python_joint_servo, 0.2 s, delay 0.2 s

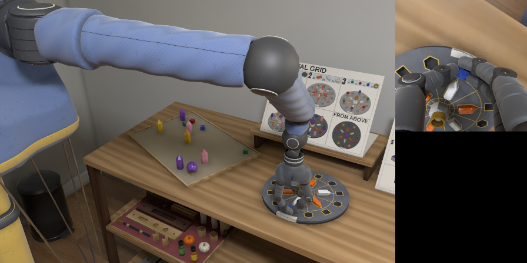R joints 85 72 -123 95 -53 -5 -7, 590 -645 44, -1 0 -100, -49 87 0, 5, tips 0 -16 176, 15 4 176, -15 19 179. Torso joints 901. Base. Camera -411 -1238 981, 62 62 -48, 68 -73 -7
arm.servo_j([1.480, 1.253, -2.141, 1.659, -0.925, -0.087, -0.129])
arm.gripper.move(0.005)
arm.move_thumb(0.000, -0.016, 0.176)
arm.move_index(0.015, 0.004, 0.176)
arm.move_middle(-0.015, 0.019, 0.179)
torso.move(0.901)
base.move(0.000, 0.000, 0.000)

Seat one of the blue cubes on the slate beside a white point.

arm.servo_j([1.471, 1.249, -2.141, 1.655, -0.915, -0.090, -0.128])
arm.gripper.move(0.000)
arm.move_thumb(0.000, -0.010, 0.174)
arm.move_index(0.015, 0.004, 0.175)
arm.move_middle(-0.015, 0.009, 0.175)
